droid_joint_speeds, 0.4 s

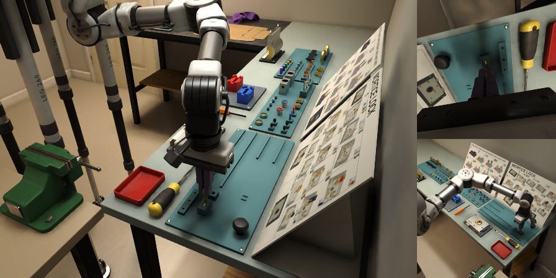R joints -13 99 101 86 80 80 19, 742 -275 62, 0 0 -100, -100 0 0, 2. Torso joints 624. Camera 967 -723 529, -36 75 -56, 91 42 -2

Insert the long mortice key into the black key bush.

[-0.01, 0.05, -0.04, 0.00, -0.04, 0.05, 0.01, 1.00, 0.000]
